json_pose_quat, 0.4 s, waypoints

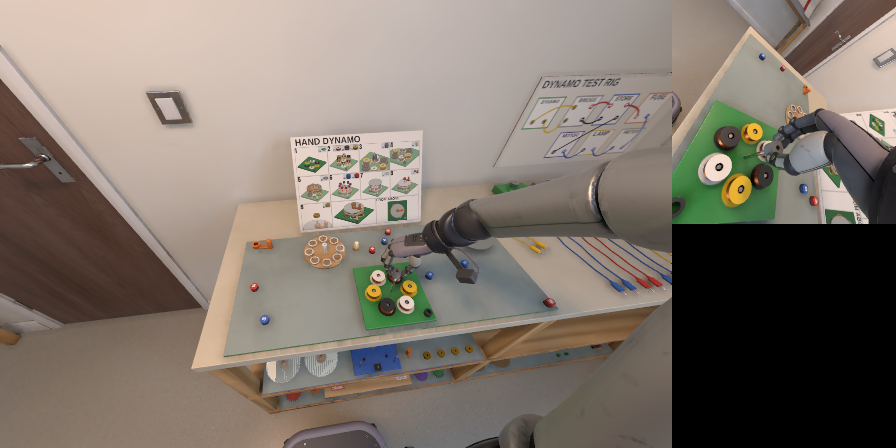R 409 -192 111, 0 0 -100, 43 90 0, 14, tips 13 27 105, 20 53 105, 6 53 105, -8 35 48. Base. Camera 132 -12 544, 72 -9 -69, -13 -99 0
{"arm": {"position": [0.409, -0.192, 0.111], "rotation": [0.000, -0.219, -0.976, 0.001], "gripper": 0.014, "thumb": [0.013, 0.027, 0.105], "index": [0.020, 0.053, 0.105], "middle": [0.006, 0.053, 0.105], "ring": [-0.008, 0.035, 0.048]}, "base": [0.000, 0.000, 0.000]}

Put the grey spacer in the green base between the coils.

{"arm": {"position": [0.408, -0.193, 0.100], "gripper": 0.000, "thumb": [0.014, 0.034, 0.102], "index": [0.019, 0.049, 0.104], "middle": [0.005, 0.050, 0.104], "ring": [-0.008, 0.035, 0.049]}}
